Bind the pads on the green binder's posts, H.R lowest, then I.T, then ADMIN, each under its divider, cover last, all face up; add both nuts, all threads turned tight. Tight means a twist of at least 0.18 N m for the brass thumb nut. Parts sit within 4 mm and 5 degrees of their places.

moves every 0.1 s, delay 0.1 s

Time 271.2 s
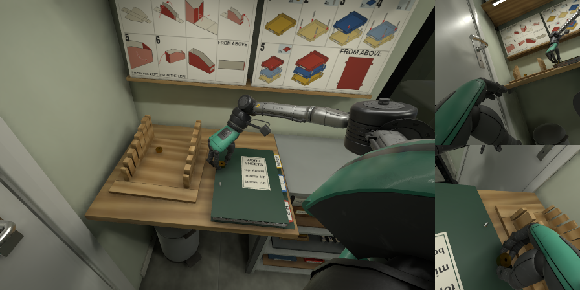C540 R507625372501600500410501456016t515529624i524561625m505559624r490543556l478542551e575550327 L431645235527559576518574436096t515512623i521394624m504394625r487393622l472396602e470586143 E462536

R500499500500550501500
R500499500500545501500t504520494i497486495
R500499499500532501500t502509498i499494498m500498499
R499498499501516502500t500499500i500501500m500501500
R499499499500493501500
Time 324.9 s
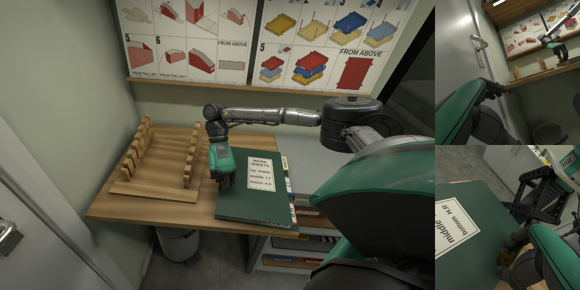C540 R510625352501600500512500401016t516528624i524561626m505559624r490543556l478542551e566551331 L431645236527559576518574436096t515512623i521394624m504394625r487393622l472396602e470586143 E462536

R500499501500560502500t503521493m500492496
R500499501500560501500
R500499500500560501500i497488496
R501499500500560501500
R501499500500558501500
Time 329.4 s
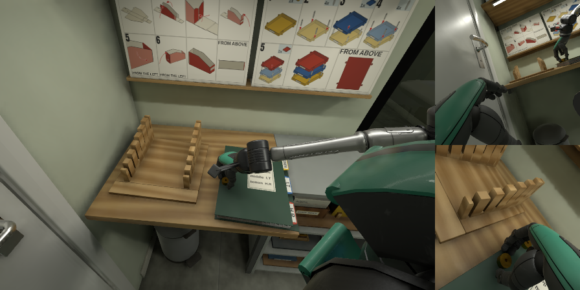C540 R510624353500600501458499591031t515524624i524570626m506570625r490541566l478539559e597540311 L431645236527559576518574436096t515512623i521394624m504394625r487393622l472396602e470586143 E462536

R500501501499500500500t500502500i500497500m500498500
Rt500506500i500495500m500493500
Rt500503501m500497501
Rt500504500i500495500m500496500
Rt500501500i500498500
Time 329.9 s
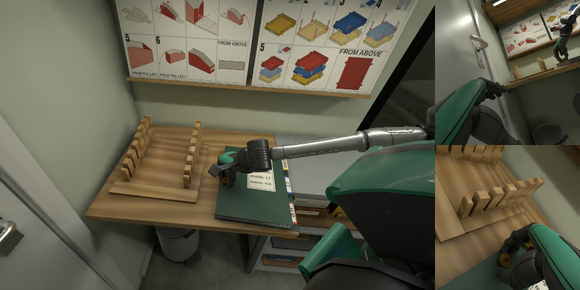C540 R510624353500600500458500591023t515527625i524564625m506565625r490541566l478539559e597540311 L431645236527559576518574436096t515512623i521394624m504394625r487393622l472396602e470586143 E462536

Rt501509498i499497499m500496499r500500499l501500499
Rt501518494i499493497m500494497r500500497l501500497
R500501501500504500500t502524492i499491497m500492496
R500500501500523500500t502522493i499491497r500500497l501500497
R499500501500544500500i498489497m500493498r500500497l501501497
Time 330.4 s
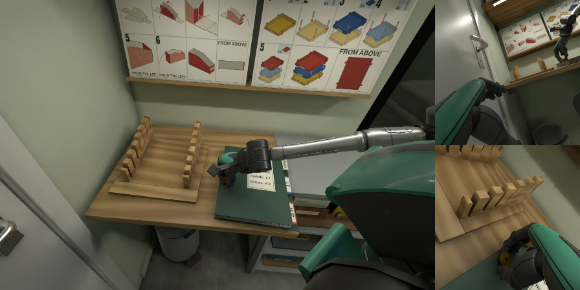C540 R510624353500600499469501595016t514530624i524562625m506560623r490540563l479539556e595541313 L430645236527559576518574436096t515512623i521394624m504394625r487393622l472396602e469586144 E462536

R499500501501557500500e458504537
R500500501501560500500t504521493r500500497l500500498
R500500501501560499500t506521493m499492497l500500498
R500500500500559499500t506522493i498491497m499493497r500501497
R500500501499559499500
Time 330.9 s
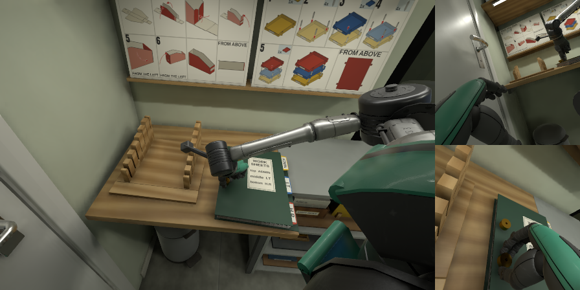C540 R511625353499600500564500577016t513530624i524561625m506560624r490541558l479540553e573544329 L431645236527559576518574436096t515512623i521394624m504394625r487393622l472396602e470586144 E462536

R500500501499560499500t506522493l500501499
R500500500500560499500
R500500500500560500500r499501499l500501499
R500500500500559500500e483506504
R500500501499559500500
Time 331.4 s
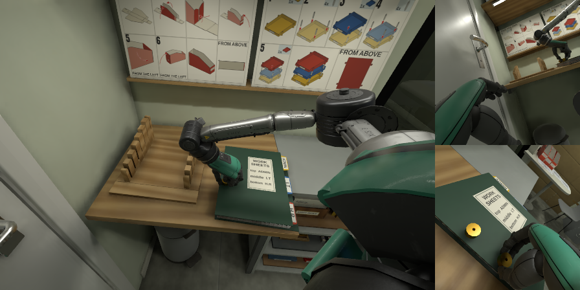C540 R510625353500600500599501484016t514530624i523562625m505560624r490542557l478541551e560549333 L431645236527559576518574436096t515512623i521394624m504394625r487393622l472396602e470586143 E462536

R500500501499559500500i499489496r500501499l500501499
R500499500500560500500
R500500500500560500500
R500500501499560500500
R500499501499560501500
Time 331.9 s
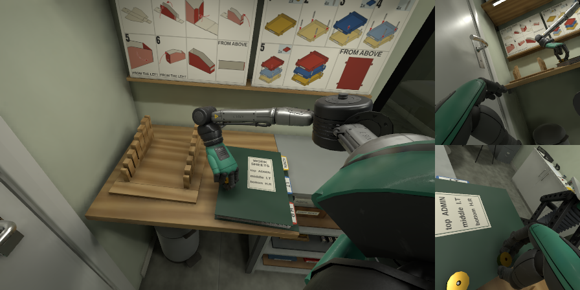C540 R510625353500600500537500407016t514530624i524562625m506560624r490543556l478542551e563551332 L431645236527559576518574436096t515512623i521394624m504394625r487393622l472396602e470586143 E462536

R500499500500560501500
R501500500500559500500
R500500500500559500500
R500500500500560501500t506521493i497489496
R500499500500557501500t505516495i498492497m500495498
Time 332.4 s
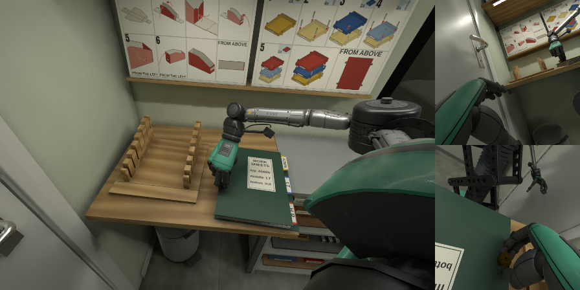C540 R510625353501600501439501421016t514530624i524562625m506560624r490543556l478542551e581548324 L430645236527559576518574436096t515512623i521394624m504394625r487393622l472396602e470586143 E462536

R500499500499538501500t502506498i499497499m500498499
R500499499499514501500t499500500i501500500m500501500
R500499499500484501500t500499500i501501500m500501500
R500499499500461500500t500499500i500502500m500502500e474508517
R500499500500449500500t500498500i500502500m500502500
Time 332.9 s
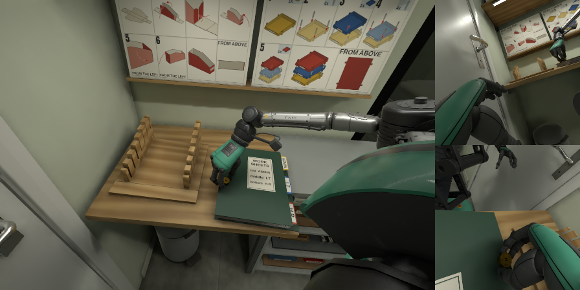C540 R510625353500600500433500426020t514528624i525564625m506562624r490543556l478542551e583547323 L430645236527559576518574436096t515512623i521394624m504394625r487393622l472396602e470586143 E462536

R499499500500447500500t500495500i500505500m500506500r500499501l500499501
R500500500500447500500i500505500m500507500r500497503
R500500500501447499500t501498500i499503500m501505501r500498506l500499504
R501500500501447499500r500499504l501497505
R500500500500447499500i499501500r500500503l501499506e472500510
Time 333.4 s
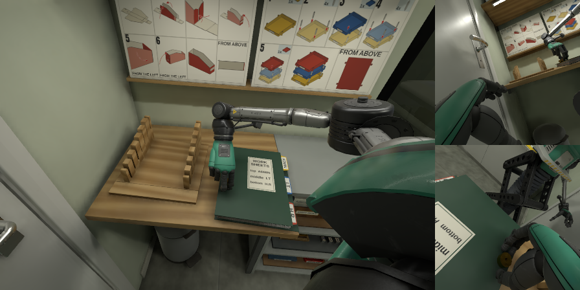C540 R510625353499600500510500401031t515523624i524569625m506570625r490540560l478540553e568551330 L430645236527559576518574436096t515512623i521394624m504394625r487393622l472396602e470586143 E462536

R500500500500447499500r500500502
R500499500501446499500r500500502l500501503
R501499500501446499500r500500502
R501500500501447499500r500500502
R501500500501448499500r500500502l501499501
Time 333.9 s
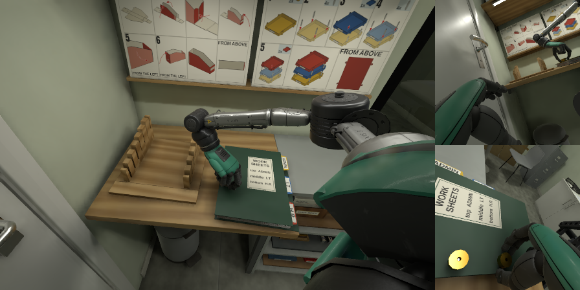C540 R510624353500600500587500450031t515524624i523570625m507570625r490540564l478540559e559550333 L431645236527559576518574436096t515512623i521394624m504394625r487393622l472396602e470586143 E462536

R500500501500451500500r500500502
R500500500500468500500
hold
hold
R500500501500500499500
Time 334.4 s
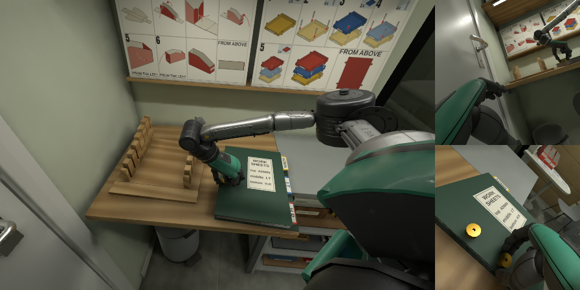C540 R510624353500600500600500504031t515524624i523570625m507570625r490540566l479539560e561549333 L430645236527559576518574436096t515512623i521394624m504394625r487393622l472396602e470586143 E462536

hold
R500499500500500500500
Rt500503500i500498500m500498500
R501500498i500499500e499495501
R501501496t501510498i500496499m500495498r500500498l500501498e501498500
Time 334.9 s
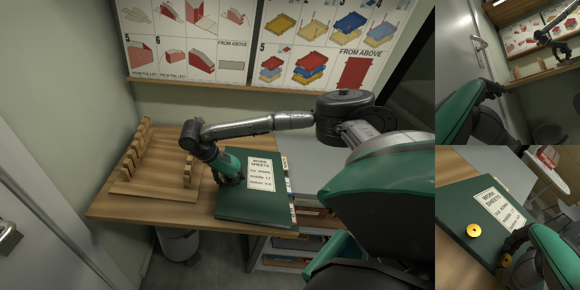C540 R510624353500600500600500504029t515525624i523569625m507569625r490540566l479539560e561549333 L431645236527559576518574436096t515512623i521394624m504394625r487393622l472396602e470586143 E462536

Rt500504500i500496500m500496500r500501500l500500499e501499500
R500500498t500498500m500496500r500500501
Ri500497501m500497501r500500501l500500501
Ri500496500m500496500
Ri500495500
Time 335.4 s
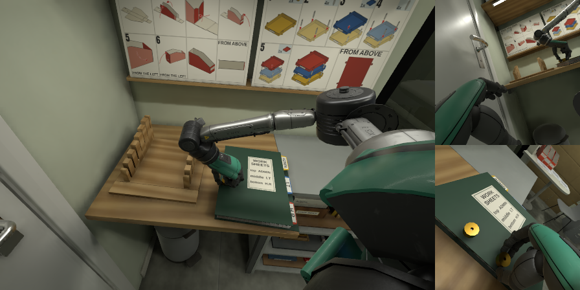C540 R511624352500600500600500504022t515526624i524564626m506562625r490540566l479539560e561548333 L431645236527559576518574436096t515512623i521394624m504394625r487393622l472396602e470586143 E462536

R500500500t500509499i500497499m500497499r500500499l500500499
Rt501518496i499493498m499495498r500500497l501500497
Rt502523493i498490496m499492496
R500500500500510500500r500500497l501501497
R500500500500529500500t502521493i498487496m500492497r500500497
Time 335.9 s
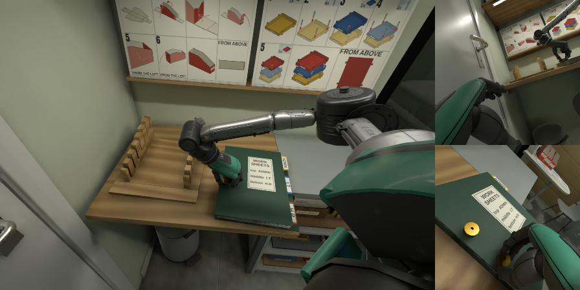C540 R511624352500600500600500500015t515530624i523563625m506558623r490540563l479539557e561548333 L431645236527559576518574436096t515512623i521394624m504394625r487393622l472396602e470586143 E462536

R500500500500543500500m500493497r500500497l500500498
R500500500500548500500t504521493r500500497l500500498
R499500500500548500500l500500498
R499500500499548500500t506522493r500501497l500501498
R500500500499538501500
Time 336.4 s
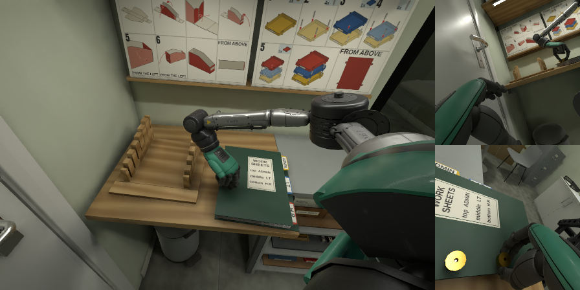C540 R510625352501600500575500434015t513530624i524562625m506558624r490540559l479540554e559551333 L431645235527559576518574436096t515512623i521394624m504394625r487393622l472396602e470586143 E462536

R500499500500520501500t506519494i498490496m500493497l500501498
Rt507522493i498489496r500501498
Rt507520493i498490496l500501499
Rt507521493i498489496r499501499
R501500500500509500500r499502499
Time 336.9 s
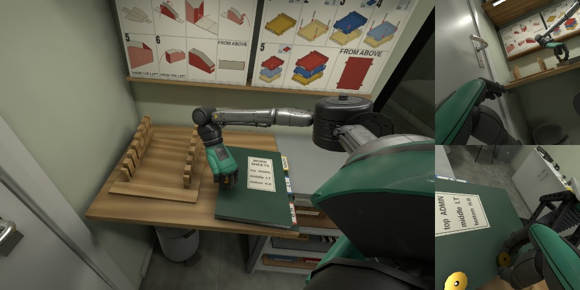C540 R510625352500600500555500417015t513530624i524562625m506558624r490542556l478542551e561551332 L431645235527559576518574436096t515512623i521394624m504394625r487393622l472396602e470585143 E462536

R501500500500524500500
R500500500500536500500
R500500500500541500500t507522493
R501500500500542500500
R501499500500542500500e525494491
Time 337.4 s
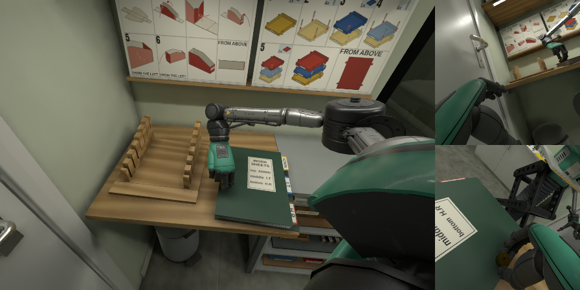C540 R509625352500600500508500400015t513530624i524561625m507558624r490543556l478542551e566552331 L431645235527559576518574436096t515512623i521394624m504394625r487393622l472396602e470586143 E462536

R501499499499533501500
R501499499500518501500t509522493m499492497
hold
R500500499500501500500
Rt511521493
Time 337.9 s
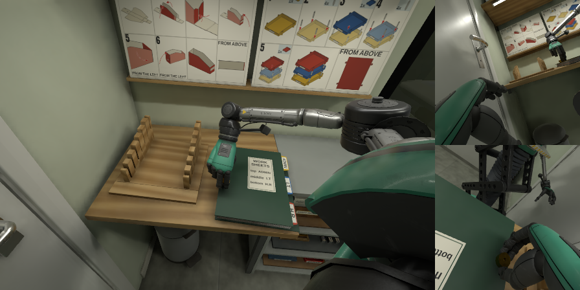C540 R510625352500600500471500404015t512530624i524561625m506558624r490543556l478542551e574550328 L431645236527559576518574436096t515512623i521394624m504394625r487393622l472396602e470586143 E462536

hold
R501499499500501500500i498490497m500495497
R501499499500513500500
R501500499500527500500
R501500499500535500500t509520494i498489496m500496499
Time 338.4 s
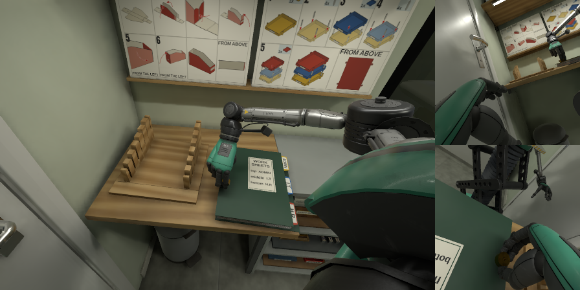C540 R509625352500600500455500411014t513530624i524562625m506556623r490543556l478542551e577549326 L431645235527559576518574436096t515512623i521394624m504394625r487393622l472396602e470586143 E462536

R501500499500536500500
R501500498500525500500
Rt512518494i498491497m500498499
Rt513516495
Rt512515496i498492498m500498499
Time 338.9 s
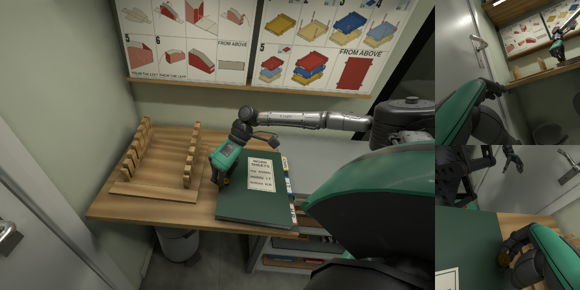C540 R509625353500600500427500431013t511531624i524562625m506556624r490543556l478542551e584547322 L431645236527559576518574436096t515512623i521394624m504394625r487393622l472396602e470586143 E462536

Rt510512497i498493498m500499500
Rt503505499i499497499
Rt499500500i500500499m500501500
Rt499499500i500501500
Rt500498500i500501500m500503500
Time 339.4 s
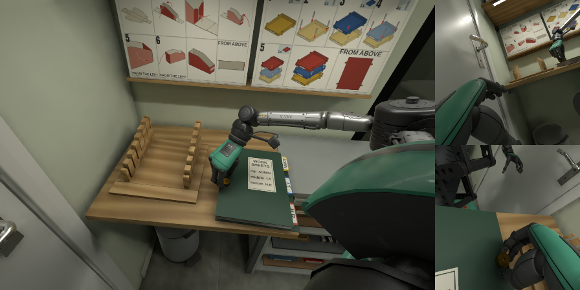C540 R509625353500600500427500431016t510529624i524564625m506556624r490543556l478542551e584547322 L431645236527559576518574436096t515512623i521394624m504394625r487393622l472396602e470586143 E462536

Rt501498500i500502500m500503500
Rt502495500i500505500m500507501r500499501l500500501
R500499500t504490500i500509500m500516501r500498504l501498503
Rt505490500m500513501l501497504
Rt504494500r500499506l500499504
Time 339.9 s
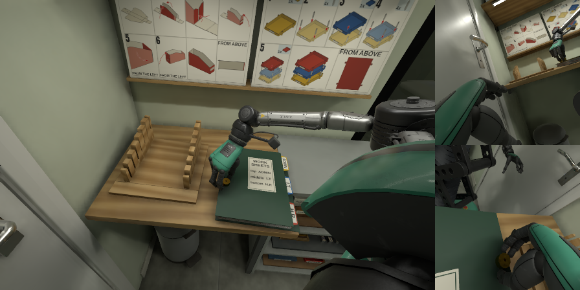C540 R509625352500600500427500431034t513521624i524571625m506569625r490541558l478541553e584547322 L430645236527559576518574436096t515512623i521394624m504394625r487393622l472396602e470586143 E462536

Rt501500500l500500503
Rt500502500r500500502l500500503
Rr500500502
Rt500502500r500500502
Rr500500502l501500501
Rr500500502l501500501
hold
Rt500501500i500498500m500499500l500500501
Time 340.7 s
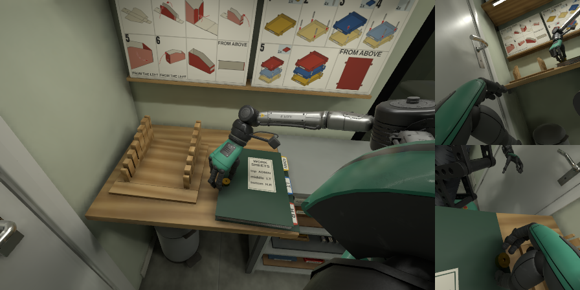C540 R509625353500600500427500431037t515521624i524573625m506573625r490541566l479539559e584547322 L430645236527559576518574436096t515512623i521394624m504394625r487393622l472396602e470586143 E462536

Rt500504500i500495500m500496500
R500501500t500506500i500493500m500494500
Rt500511500i500489500m500489500
Rt500509500i499495500
Rt500498500i499495500m500496500
R499501499t500505499i499497499
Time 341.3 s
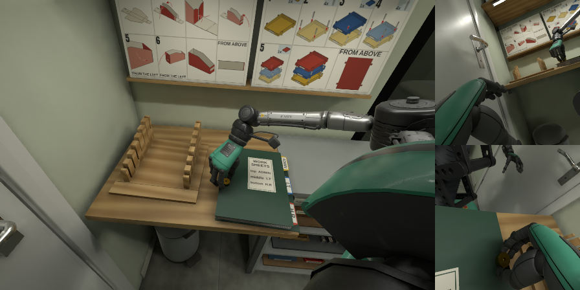C540 R510625353500600500427500431021t515527625i524564626m506562625r490541566l478539560e584547322 L430645236527559576518574436096t515512623i521394624m504394625r487393622l472396602e470586143 E462536

Rt501516495i499491497m500495497r500500498l501500498
Rt503529490i498487495m500490495r500500497
Rt504532488i498486495m500489495l501500497
R499500499500502501500i497484494r500500497
R499500499500517500500i497483494r500500497l501500498
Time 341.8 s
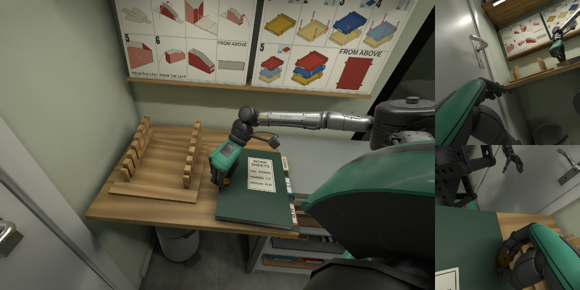C540 R509625353500600500427500432014t513530624i524562625m506556622r490541563l479539557e584547322 L430645236527559576518574436096t515512623i521394624m504394625r487393622l472396602e470586143 E462536

R500500499500534500500t507529489l500500498
R500500499500545500500t508528489m499495498r500500497l500500498
R501501499500545501500t510521493i498487496m499498500l500500498
R501500498500531501500t512518495i498491497m500499500r500501497l500501498
R500500497t509514496i498492498r500501497l500501498
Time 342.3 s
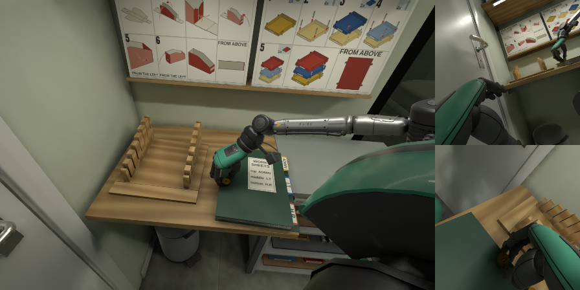C540 R510625353500600500401500485009t507533622i525560625m506554622r490541559l479540554e593542315 L430645236527559576518574436096t515512623i521394624m504394625r487393622l472396602e470586143 E462536

R499500497500504500500t509511497i498493498m500501500l500501498
Rt509508498i498494498m500502500r500501498
Rt509506499i499496498m500503501l500501499
hold
R500500498t509502500i499499499m500505501r500500501l500500501
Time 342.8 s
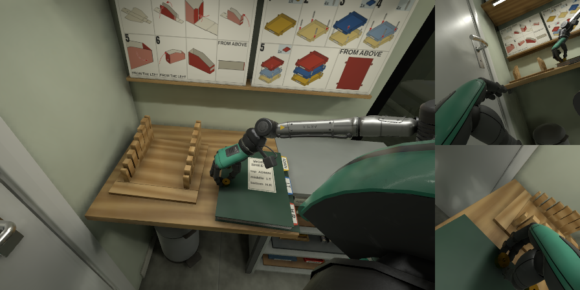C540 R510625353500600500400500491011t506533622i524560625m506557623r490542556l478542551e595541313 L430645235527559576518574436096t515512623i521394624m504394625r487393622l472396602e470586143 E462536

Rt509495501i500506500m500510502r500499504l501497503
Rt509489502i500512501m500514502r500498508l501498505
Rt508489502i500512501m500511502r500499505
Rt506491501l500500503
Rt504494500i500502500m500502500r500500502
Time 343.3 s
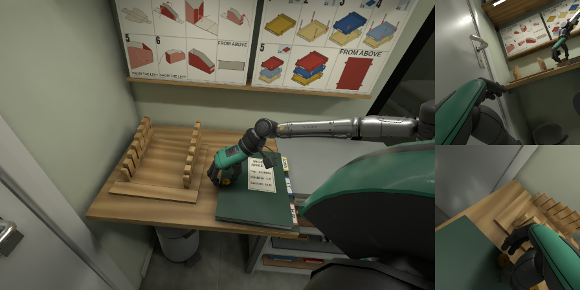C540 R510625353500600500400500491036t515522624i524573626m506572626r490540563l479539556e595541314 L431645236527559576518574436096t515512623i521394624m504394625r487393622l472396602e470586144 E462536

Rt503495500l500500502
Rr500500502
Rr500500502l500500502
Rt500498501
Rt499499501
Rl501500501
R500501500500497500500t499500500
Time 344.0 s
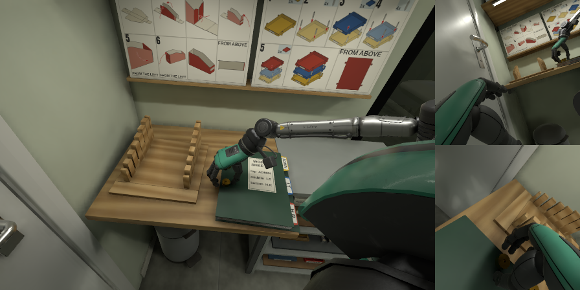C540 R510625353500600500400500491040t517518625i524573625m506573625r490540566l478539559e595541314 L431645236527559576518574436096t515512623i521394624m504394625r487393622l472396602e470586143 E462536

R500501500500479500500t498500500
R500501500500457500500
R499500500500444500500t497500500
R498500500500440500500e461517528
R499500500499439500500t498501500
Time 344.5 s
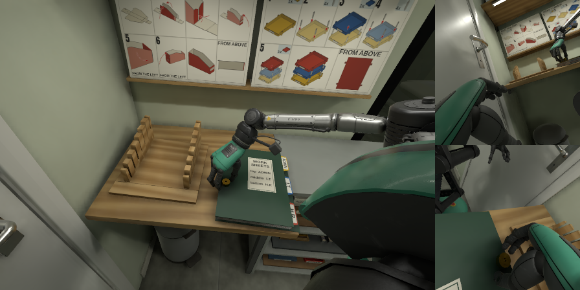C540 R510625352500600501422501437039t516519625i524573625m506573625r490540566l479539560e588545320 L430645236527559576518574436096t515512623i521394624m504394625r487393622l472396602e470586143 E462536

R499500500499439500500t499503500i500498500m500498500
R500500499500440500500t500506499i499497500
R500501499500440500500t501518496i499491498m500492498r500500498l500500498
R500500499500440499500t502528492i498486497m500487496r500500497l500500497
R500500499500443499500t502521493l501500497e473499509
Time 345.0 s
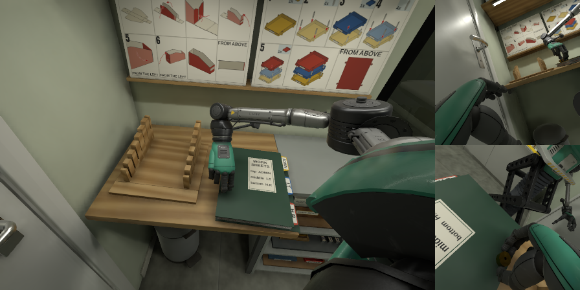C540 R510625352499600500526500403019t516531623i523565624m506565623r490540564l479539558e565552331 L431645236527559576518574436096t515512623i521394624m504394625r487393622l472396602e470586143 E462536

R500499498500461499500t499491502i501505501m500505502r500500502l500500502
R501499499500483499500t497489502i501505501m500509503r500500502l500500502
R501500500500496500500t496488502i501505501m500510503
Rt499496501i500502501m500503501r500500501
Ri500499500
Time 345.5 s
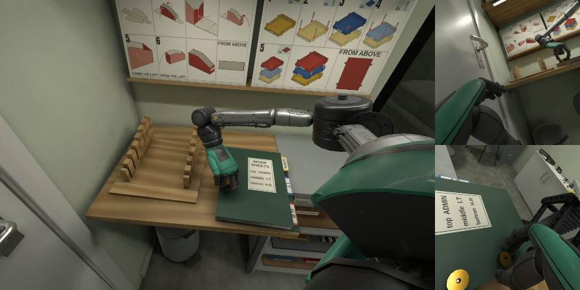C540 R510625352500600500558500418034t515522625i524571625m506571626r490540565l479539559e561551333 L430645236527559576518574436096t515512623i521394624m504394625r487393622l472396602e470586144 E462536

Rt500505500i500497500m500497500
R501501499t501508499i500497499m500497499
R503501499t501515497i499494499m500494498r500500498l500500498
R503501499t503521494i499491498m500492497r500500497
R502500499500503500500t504526491i499490497m500491496l501500497
R502500499500519500500t506527491i499490497m500493497r500500497
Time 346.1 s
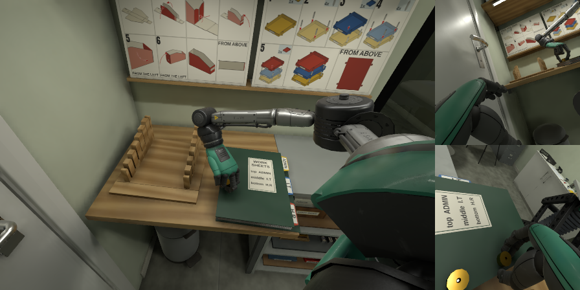C540 R510625351500600500558500418021t511529624i523565625m506563623r491540564l479539557e562551332 L431645236527559576518574436096t515512623i521394624m504394625r487393622l472396602e470586143 E462536

R502500499500537500500t505523492i499490497m500495498r500500497l501501498
R502500499499533500500t505523491i498487496m500493498l500500498
R502500499499516500500t507524492m499492498r499500497l500500498
Rt510524492l500500498
Ri498489497r500501497l500501498
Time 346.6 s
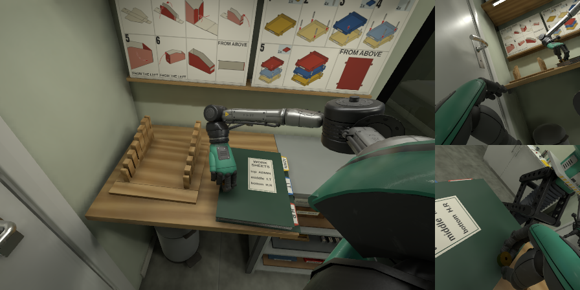C540 R510625351500600500523500403014t508533623i523563624m506561623r490540560l479539554e565551331 L430645236527559576518574436096t515512623i521394624m504394625r487393622l472396602e470586143 E462536

R501500499500502500500
R501500499500513500500
R500500499500525500500t511524491m500492497r499501499l500501499
R500500500500522500500
R501500499500511500500
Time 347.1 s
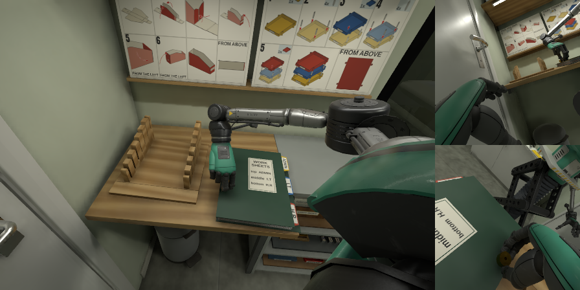C540 R510625351500600500502500400012t508534623i524563625m505559623r490541557l479541552e569551330 L431645236527559576518574436096t515512623i521394624m504394625r487393622l472396602e470586143 E462536

Rt513523491i497487496m500495498r500501499l500501499
hold
Rt512519493i498490496m500496498
Rt505507498i499496498m500498499
Rt500499500i500501500m500501500r500499501l500499501
Rt500499500i500501500
